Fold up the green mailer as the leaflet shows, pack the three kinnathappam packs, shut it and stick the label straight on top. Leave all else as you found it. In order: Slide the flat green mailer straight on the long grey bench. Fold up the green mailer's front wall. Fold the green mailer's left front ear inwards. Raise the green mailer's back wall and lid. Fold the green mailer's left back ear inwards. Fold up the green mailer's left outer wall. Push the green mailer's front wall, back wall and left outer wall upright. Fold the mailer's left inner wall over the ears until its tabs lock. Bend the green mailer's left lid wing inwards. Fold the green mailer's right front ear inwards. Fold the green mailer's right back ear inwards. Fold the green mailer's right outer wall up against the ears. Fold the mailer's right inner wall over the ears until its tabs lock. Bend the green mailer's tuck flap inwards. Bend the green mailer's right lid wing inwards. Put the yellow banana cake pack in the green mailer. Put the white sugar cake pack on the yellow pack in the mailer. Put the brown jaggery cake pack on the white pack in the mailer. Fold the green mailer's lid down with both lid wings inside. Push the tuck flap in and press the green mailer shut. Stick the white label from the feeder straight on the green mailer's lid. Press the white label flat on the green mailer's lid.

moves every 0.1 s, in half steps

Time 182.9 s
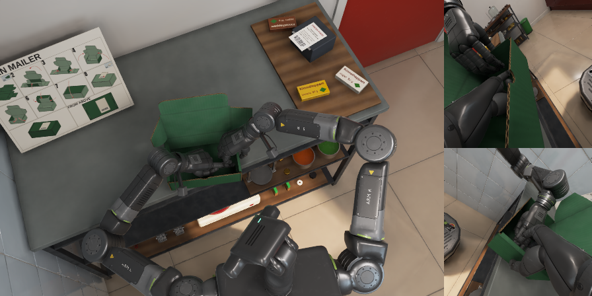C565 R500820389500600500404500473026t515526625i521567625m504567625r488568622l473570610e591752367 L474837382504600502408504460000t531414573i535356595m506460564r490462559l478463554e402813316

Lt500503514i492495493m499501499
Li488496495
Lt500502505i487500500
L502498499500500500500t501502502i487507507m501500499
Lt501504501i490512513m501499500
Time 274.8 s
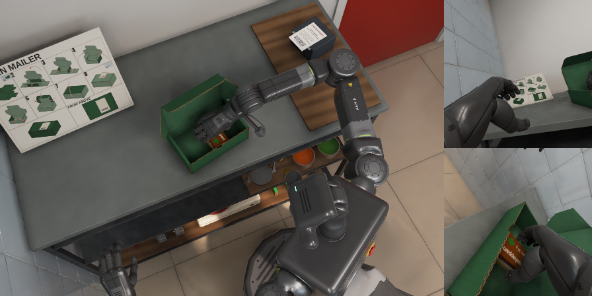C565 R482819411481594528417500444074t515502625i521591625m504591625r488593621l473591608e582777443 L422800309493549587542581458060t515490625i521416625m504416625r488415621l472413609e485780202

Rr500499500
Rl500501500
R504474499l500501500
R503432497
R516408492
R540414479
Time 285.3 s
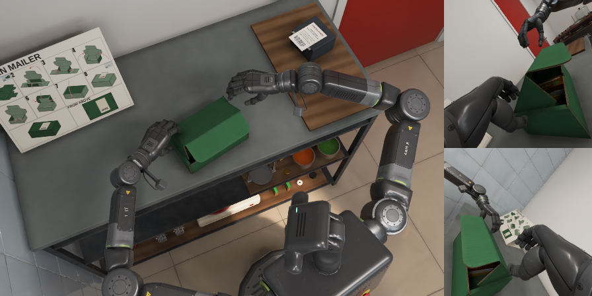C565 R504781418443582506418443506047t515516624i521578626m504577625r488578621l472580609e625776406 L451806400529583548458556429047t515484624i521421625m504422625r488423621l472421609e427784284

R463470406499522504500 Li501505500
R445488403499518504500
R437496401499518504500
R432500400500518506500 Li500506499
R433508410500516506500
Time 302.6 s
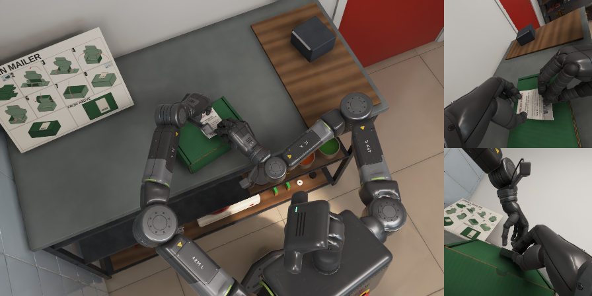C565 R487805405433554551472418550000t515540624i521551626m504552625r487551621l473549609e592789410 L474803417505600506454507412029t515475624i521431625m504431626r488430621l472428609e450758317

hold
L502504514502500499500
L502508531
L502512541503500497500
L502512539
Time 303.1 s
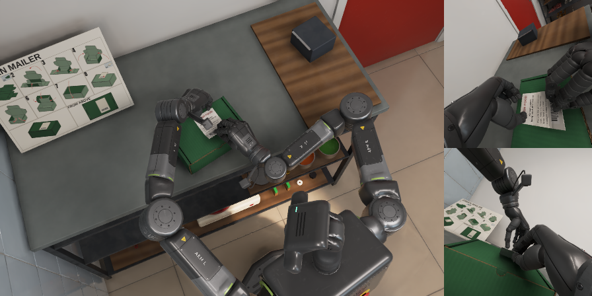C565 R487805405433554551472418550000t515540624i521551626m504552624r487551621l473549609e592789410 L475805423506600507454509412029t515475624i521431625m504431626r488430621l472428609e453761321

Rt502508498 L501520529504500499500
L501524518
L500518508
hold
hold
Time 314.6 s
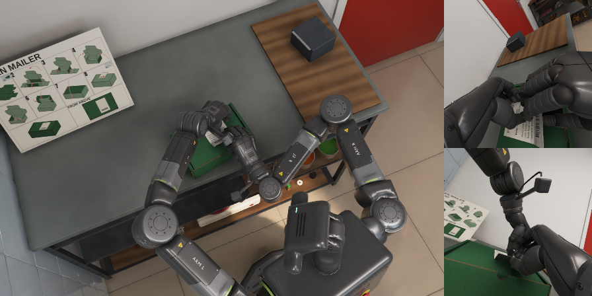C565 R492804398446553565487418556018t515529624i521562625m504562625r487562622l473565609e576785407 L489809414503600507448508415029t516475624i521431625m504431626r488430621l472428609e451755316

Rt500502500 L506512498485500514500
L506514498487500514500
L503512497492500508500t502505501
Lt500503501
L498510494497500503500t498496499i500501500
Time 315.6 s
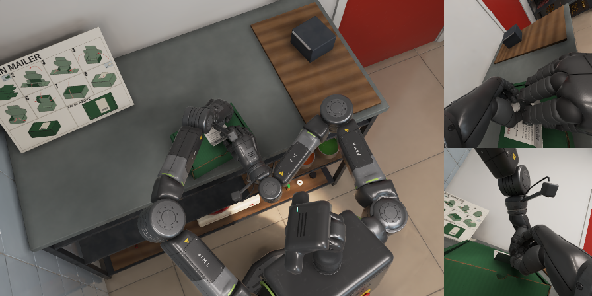C565 R492804398446553565487418556016t515531624i521562625m504562625r487562622l473565609e576785407 L490810414498600504448502415021t516468623i521432625m504432624r488430621l472428609e455753319

Li501497501m500498501
Lt499510502
L501498498500500500500t499512502i500499500
Lt499513502
Lt499512502
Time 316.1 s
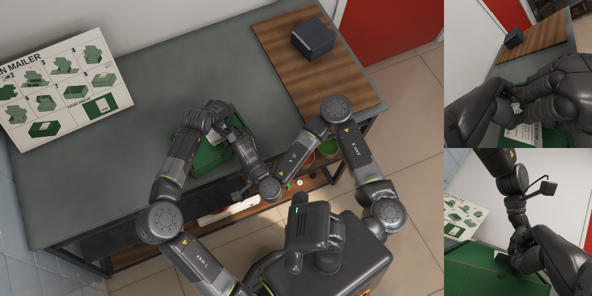C565 R492804398446553565487418556016t515531624i521562625m504562625r487562622l473565609e576785407 L490809414499600505448504415030t515476624i521430625m504431625r488430621l472428609e454754318

Li500501500
hold
L499502496
R502498493 L499508496t500503501
R507498488 L497516495
R508498483 L496518493498502501500t500502500
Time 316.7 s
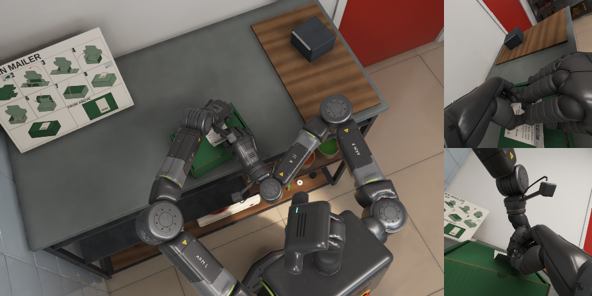C565 R493804397445553565487418556016t515531624i521562625m504562625r487562622l473565609e576785407 L490809414499600506448504414033t515479625i521431625m504431625r488430621l472428609e453754318

R508500483 Lt500501500
R508500483
R508500483 L499518496500500500500
R507498488
hold
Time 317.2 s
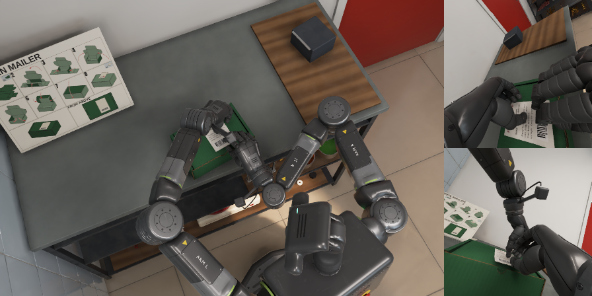C565 R495804393445553565487418556016t515531624i521562625m504562625r487562622l473565609e574786407 L490809413499600505448503415031t515477624i521431625m504431625r488430621l472428609e454754318

Lt500502501
hold
hold
R515488509 L499514496503502497500
R531476517e535480507 L498512494506502492500
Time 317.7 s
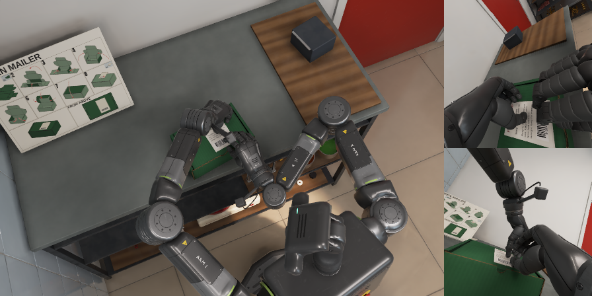C565 R495804393446553565487418556016t515531624i521562625m504562625r487562622l473565609e576786407 L490809413499600505448503415030t515476624i521431625m504431625r488430621l472428609e453754318

R541470520e548474510 L498510494508502490500
R539470521 L500508494506502490500t499502501
R538476525 L503510489504500493500
R539480529 L508510481
R539484529 L509512479
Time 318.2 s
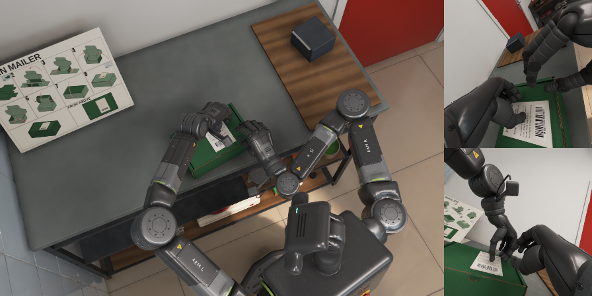C565 R505797400446553565487418556016t515531624i521562625m504562625r487562622l473565609e589781410 L490809412505599509448511415028t512474624i521431625m504431625r488430621l472428609e450755315

R539484529e563488504 L512512476t503504500
R539484529e565486502 L512512476t505506501
R539484529e565488497 L512510474t506507501
R539484529 L510510475t507508501
R539484529 L510510477t507508501
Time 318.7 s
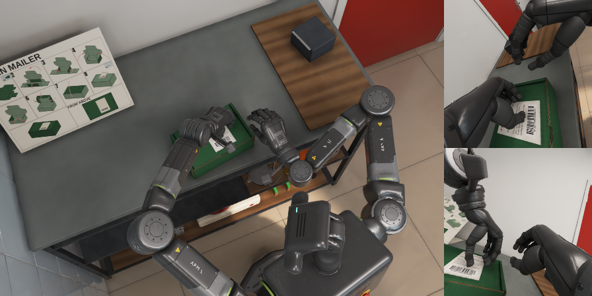C565 R513794407446553565487418556016t515531624i521562625m504562625r487562622l473565609e606779410 L492809408505599510448511415027t512473624i521431625m504431625r488430621l472428609e449753311

R539484529 L510510477
R537484530 L510510477t506508502
R537484530e564494483 L510510477
R534486526 L508510477
R523490517 L505510480t504507501
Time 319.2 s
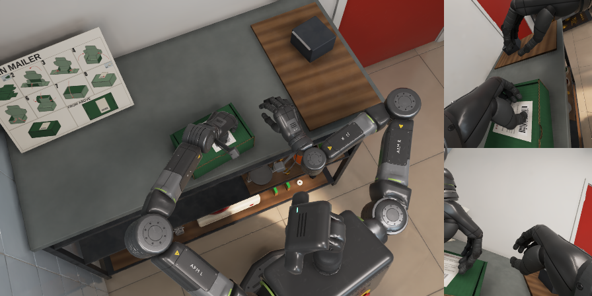C565 R524790415446553565487418556016t515531624i521562625m504562625r487562622l473565609e623778407 L495809404505599510448511415029t516475624i521431625m504431625r488430621l472428609e448751309

hold
hold
hold
Lt502507502
Lt501506502
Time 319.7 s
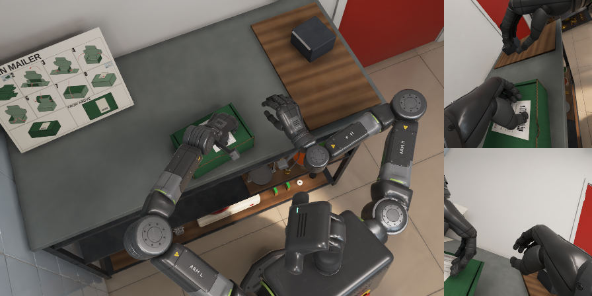C565 R525790416446553565487418556016t515531624i521562625m504562625r487562622l473565609e625778406 L495809403505599509448511415031t518477624i521431625m504431625r488430621l472428609e448750308

Lt500506501
L498510501
L490512511t499505500
L484512519t498503501
L479512524t496501500
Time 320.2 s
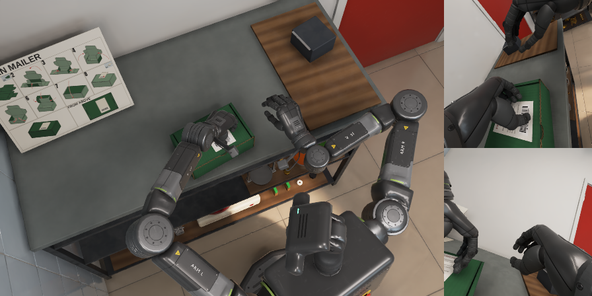C565 R525790416446553565487418556016t515531624i521562625m504562625r487562622l473565609e625778406 L494809405505599509448510415035t521481625i521431625m504431625r488430621l472428609e448751310

L478512526502502499500t493499500
L478514526504502499500t492497500
L480514526t491496500
L480514526t490496499
L480514526t490496499
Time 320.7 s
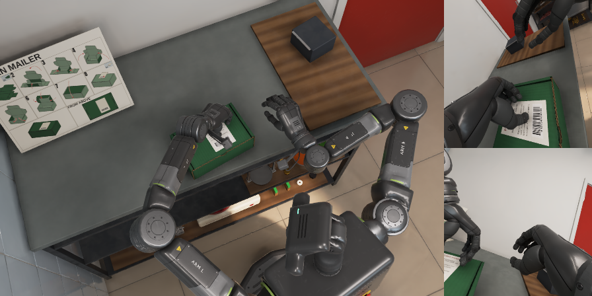C565 R525790416446553565487418556016t515531624i521562625m504562625r487562622l473565609e625778406 L490809411506599509448511416033t518479625i521431625m504431625r488430621l472428609e449756314

L479514528t491496499
L479512528502500499500
L478512526
L478512526
L480512526t494500500
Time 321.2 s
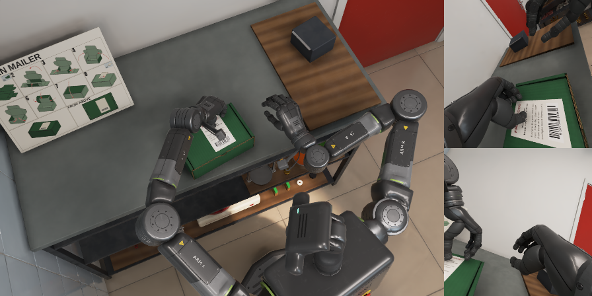C565 R525790416446553565487418556016t515531624i521562625m504562625r487562622l473565609e625778406 L485809419506599510448511415028t515474624i521431625m504431625r488430621l472428609e451760319

L480512526
L480512526
L483514521
Lt494502500
hold
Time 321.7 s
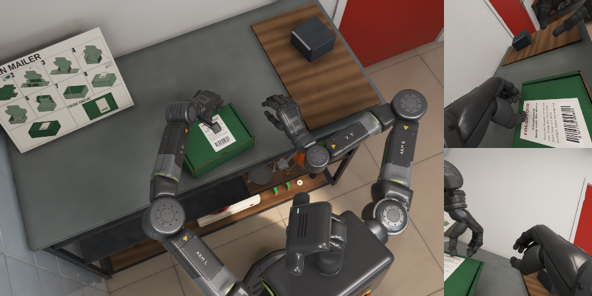C565 R525790416446553565487418556016t515531624i521562625m504562625r487562622l473565609e625778406 L483808423506599510448512415028t514473624i521431625m504431625r488430621l472428609e454763323

L496514499t495503500
hold
Lt497504500
hold
Rt500496500i500504500m500504500r500505500l500504500 L497512497t498508501i500497500m500497500r500497500l500497500
Rt500490500i500510500m500510500r500510500l500510500 L499498496t499515501i500492500m500492500r500492500l500492500
R499496498t500485500i500515500m500515500r500511500l500513500 L497480495t501523500i500486500m500487500r500487500l500487500
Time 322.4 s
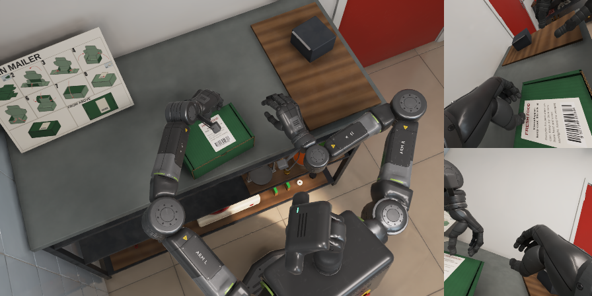C565 R525790416446553565487418556029t515525624i521569625m504569625r487569622l473571609e625778406 L482808424506599510448511416039t511480624i521426625m504425625r488425621l472423610e454763323

R505492503t500483500i500517500m500517500r501512500l500515500 L490448486503500497500t502526500i500488500m500488500r500488500l501490500
R510488506t500487500i500513500m500513500r500513500l500513500 L481422474505500497500t503511500
R513488509r500510500 L461430448509500496500t503498500l500497500
R513488511r500506500 L441458425513500493500t502493500
R512490513 L423478413514500490500
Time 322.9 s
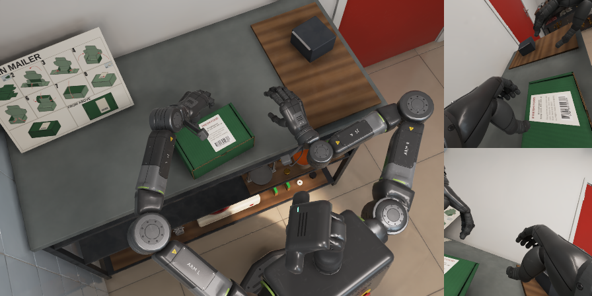C565 R528788419446553565487418556059t515510624i521584625m504584625r488584622l472587609e629778405 L473795413510598517448519417062t515492624i521416625m504416625r488415621l472413610e446758312

R509488512 L420484409514500490500
R512490513 L423484411514500490500
R514490513 L425484410514502490500
R516490514 L424484408514502490500
R514488513 L424484408514500490500
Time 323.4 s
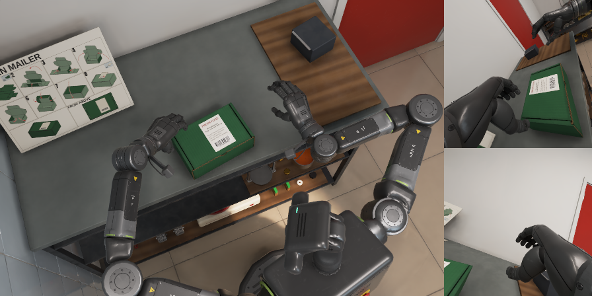C565 R530786422445553565487418556060t515510624i521584625m504584625r488584622l472587609e635779402 L456792394517595528450533420060t515491624i521416625m504416625r488415621l472413610e431765286

R514488515 L425484410514500490500
R511490511 L431484417512500491500
R508494508 L455490446507500494500
R505496503 L481496476
L499498496500502500500
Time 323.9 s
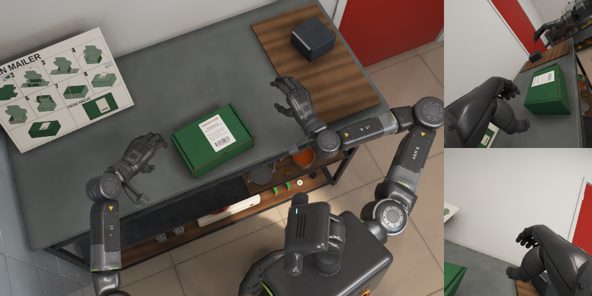C565 R532784425446553565487418556060t515510624i521584625m504584625r488584622l472587609e639779400 L443789378523591536452542423060t515491624i521416625m504416625r488415621l472413610e427772269

L502500501
hold
hold
hold
hold
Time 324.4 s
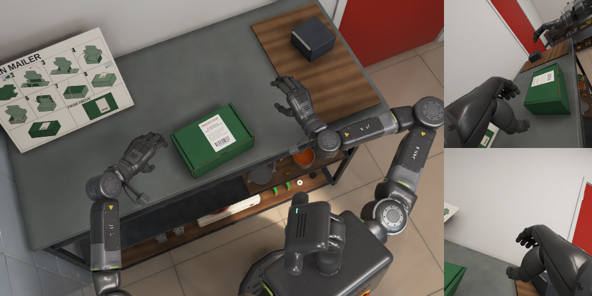C565 R532784425446553565487418556060t515510624i521584625m504584625r488584622l472587609e639779400 L443789378523591536452542423060t515491624i521416625m504416625r488415621l472413610e427772269

hold
hold
hold
hold
hold
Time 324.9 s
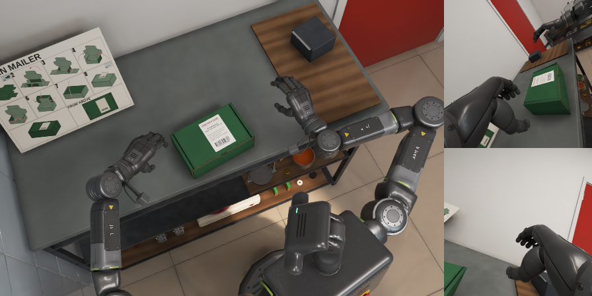C565 R532784425446553565487418556060t515510624i521584625m504584625r488584622l472587609e639779400 L443789378523591536452542423060t515491624i521416625m504416625r488415621l472413610e427772269

done
